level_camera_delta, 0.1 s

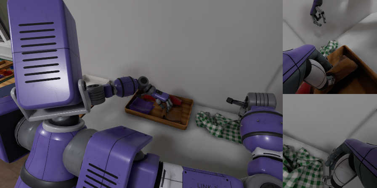R 444 515 469, 6 100 7, 63 -9 77, 23, tips 15 28 124, 24 66 125, 6 65 125, -10 40 66. L 135 640 666, 33 93 -15, -85 36 38, 0, tips 16 -42 122, 23 -56 124, 6 -55 124, -10 -43 56. Base. Camera 1468, -2 61 79, 100 3 0

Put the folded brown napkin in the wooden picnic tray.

R500500500500500500501t500500500i500500500m499499500r500500500 L498504502501500502500t500490496i499506497m500505498r500501501
